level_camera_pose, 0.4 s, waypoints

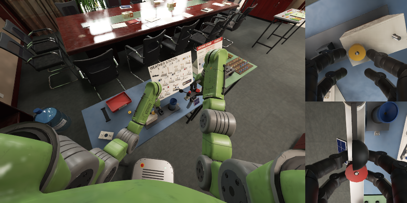R 298 534 441, 0 100 0, -55 0 84, 16, tips 18 -16 145, 18 17 145, -18 17 145, -18 -16 145. L 4 689 386, 0 100 0, -98 0 -18, 31, tips 18 23 146, 18 -23 146, -18 -23 146, -18 22 147. Base. Camera 808, 0 83 56, 100 0 0
R575634360500600500445500584016t500500500i500500500m500500500r500500500 L501672346500600500402500482031t500500500i500500500m500500500r500500500 B500500500

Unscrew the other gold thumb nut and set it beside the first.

R574633360500600500445500584002t500537476i500447452m500448455r501551458 L505673345500600500430500572031
